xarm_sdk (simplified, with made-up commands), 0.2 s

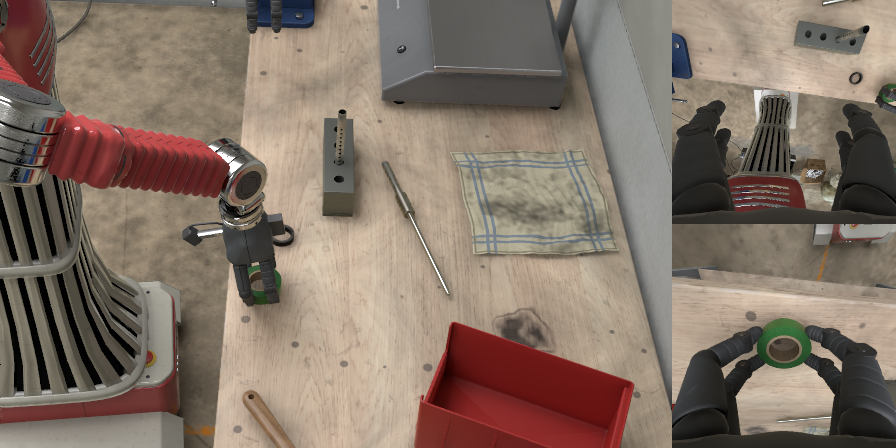R 437 -442 37, 16 0 -99, 0 100 0, 45, tips 19 -30 146, 18 31 146, -18 31 146, -18 -31 146. L 465 -77 294, 0 0 -100, 0 -100 0, 126, tips 18 74 147, 18 -74 147, -18 -74 147, -18 74 147. Camera 373 -1433 1246, 12 67 -73, 99 -12 5
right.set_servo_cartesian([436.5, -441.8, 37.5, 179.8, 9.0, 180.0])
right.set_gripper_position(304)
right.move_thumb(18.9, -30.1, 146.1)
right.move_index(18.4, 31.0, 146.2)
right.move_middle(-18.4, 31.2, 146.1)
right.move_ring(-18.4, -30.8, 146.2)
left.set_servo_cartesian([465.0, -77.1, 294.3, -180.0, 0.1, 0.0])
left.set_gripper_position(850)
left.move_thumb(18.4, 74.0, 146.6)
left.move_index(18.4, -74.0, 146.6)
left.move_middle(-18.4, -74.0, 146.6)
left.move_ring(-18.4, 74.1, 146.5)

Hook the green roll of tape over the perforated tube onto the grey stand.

right.set_servo_cartesian([463.2, -419.9, 64.3, 179.8, 8.9, 180.0])
right.set_gripper_position(206)
right.move_thumb(18.6, -17.2, 142.8)
right.move_index(18.4, 11.4, 140.9)
right.move_middle(-18.4, 11.9, 141.1)
right.move_ring(-18.4, -11.5, 141.3)
left.set_servo_cartesian([465.3, -76.8, 294.2, -180.0, 0.0, 0.0])
